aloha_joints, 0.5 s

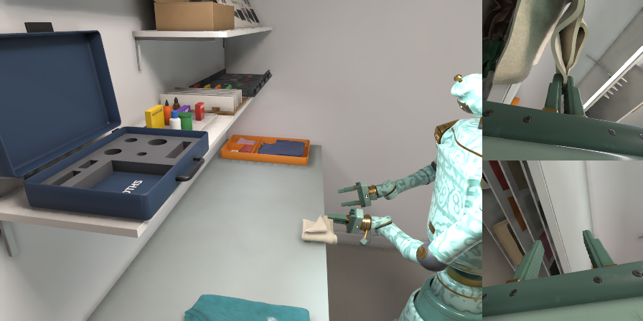R joints -17 43 -17 121 -32 -37 -1, 441 -310 837, 95 1 -31, 31 -1 95, 60. L joints 32 -6 -76 70 -48 -87 -126, 505 -80 860, 100 1 5, -5 34 94, 6. Torso joints 316. Base. Camera 614 1161 1606, 19 -90 -38, -98 -21 0
[0.555, -0.099, -1.333, 1.221, -0.839, -1.519, -2.191, 0.05, -0.289, 0.754, -0.290, 2.104, -0.562, -0.651, -0.023, 0.55, 0.316, 0.000, 0.000, 0.000]

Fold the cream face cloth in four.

[0.555, -0.116, -1.347, 1.183, -0.833, -1.522, -2.235, 0.07, -0.290, 0.754, -0.290, 2.104, -0.563, -0.650, -0.022, 0.55, 0.316, 0.000, 0.000, 0.000]
